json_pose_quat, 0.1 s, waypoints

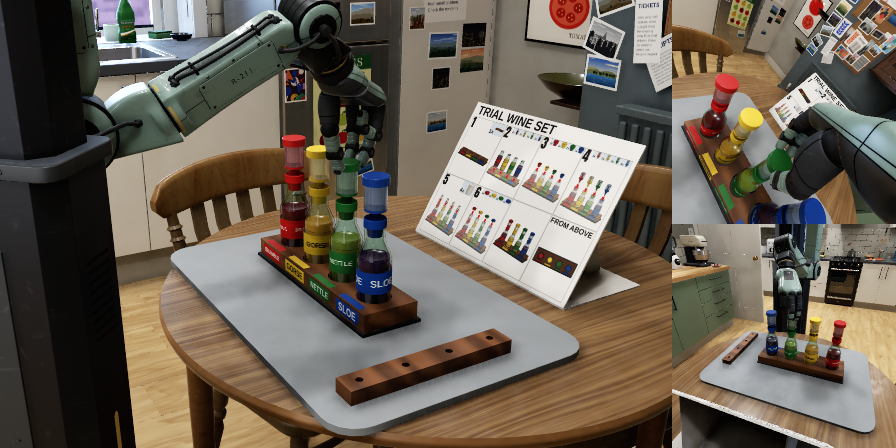R 381 -278 254, 1 -1 -100, 94 -34 1, 33, tips 18 29 148, 31 82 150, 7 81 150, -13 52 67. Base. Camera -754 -533 576, 91 22 -35, 23 -97 0
{"arm": {"position": [0.381, -0.278, 0.254], "rotation": [0.007, 0.818, 0.575, 0.002], "gripper": 0.033, "thumb": [0.018, 0.029, 0.148], "index": [0.031, 0.082, 0.150], "middle": [0.007, 0.081, 0.150], "ring": [-0.013, 0.052, 0.067]}, "base": [0.000, 0.000, 0.000]}

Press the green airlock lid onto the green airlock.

{"arm": {"position": [0.381, -0.278, 0.248], "rotation": [0.004, 0.818, 0.575, 0.002], "gripper": 0.019, "thumb": [0.022, 0.067, 0.135], "index": [0.028, 0.063, 0.144], "middle": [0.007, 0.062, 0.142], "ring": [-0.013, 0.051, 0.067]}, "base": [0.001, 0.000, 0.000]}
